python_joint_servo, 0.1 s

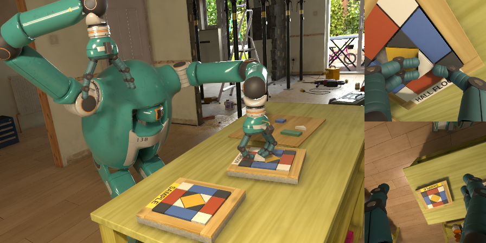R joints 26 135 40 107 141 -100 -42, 357 -257 326, 0 0 -100, 0 100 0, 126, tips 0 -75 146, 12 74 147, -12 74 147. L joints 116 49 -77 79 -87 88 -56, 600 109 40, 0 0 -100, -37 -93 0, 19, tips 0 20 130, 12 -17 131, -12 -17 131. Torso joints 332. Base. Camera 1192 -651 468, -76 59 -28, 64 76 -10
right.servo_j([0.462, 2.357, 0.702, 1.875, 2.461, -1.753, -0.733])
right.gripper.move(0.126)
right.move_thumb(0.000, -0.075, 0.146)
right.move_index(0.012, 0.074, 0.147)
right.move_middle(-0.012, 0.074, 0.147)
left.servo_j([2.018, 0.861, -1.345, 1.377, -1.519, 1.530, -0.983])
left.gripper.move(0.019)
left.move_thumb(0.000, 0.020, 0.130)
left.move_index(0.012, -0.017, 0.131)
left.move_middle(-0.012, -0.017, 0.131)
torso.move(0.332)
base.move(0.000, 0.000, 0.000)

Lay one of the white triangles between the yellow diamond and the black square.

left.servo_j([2.011, 0.859, -1.347, 1.378, -1.524, 1.524, -0.982])
left.gripper.move(0.005)
left.move_thumb(0.000, 0.013, 0.126)
left.move_index(0.012, -0.012, 0.129)
left.move_middle(-0.012, -0.012, 0.128)
